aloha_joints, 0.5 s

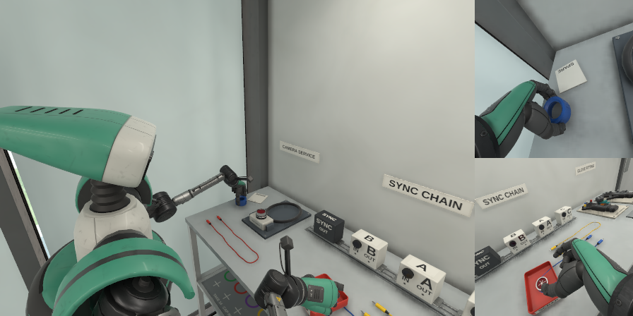R joints 63 68 -82 135 6 -67 148, 486 -154 134, 55 53 -64, 70 -71 1, 42, tips 15 8 124, 15 85 126, 7 44 74, -10 40 66, -22 39 59. L joints 33 38 -4 71 14 -71 36, 577 523 27, 0 -1 -100, -73 -68 0, 51, tips 15 -13 124, 24 -80 126, 6 -80 125, -10 -43 56, -22 -42 51. Torso joints 296. Base. Camera 66 -549 714, 40 85 -36, 90 -44 -4
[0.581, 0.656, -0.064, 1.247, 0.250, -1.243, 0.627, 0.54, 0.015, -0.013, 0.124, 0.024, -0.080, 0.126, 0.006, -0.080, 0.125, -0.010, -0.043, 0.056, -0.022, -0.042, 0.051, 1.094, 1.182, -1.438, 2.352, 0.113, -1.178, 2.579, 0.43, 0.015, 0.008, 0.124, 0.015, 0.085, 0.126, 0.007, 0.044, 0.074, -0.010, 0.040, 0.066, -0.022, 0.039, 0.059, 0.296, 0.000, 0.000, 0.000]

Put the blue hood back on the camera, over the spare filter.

[0.687, 0.675, -0.064, 1.374, 0.226, -1.485, 0.669, 0.38, 0.016, -0.031, 0.121, 0.023, -0.072, 0.125, 0.006, -0.072, 0.123, -0.010, -0.043, 0.056, -0.021, -0.041, 0.051, 1.094, 1.183, -1.438, 2.352, 0.113, -1.177, 2.579, 0.43, 0.015, 0.008, 0.124, 0.015, 0.086, 0.126, 0.007, 0.044, 0.074, -0.010, 0.040, 0.066, -0.021, 0.039, 0.059, 0.296, 0.000, 0.000, 0.000]
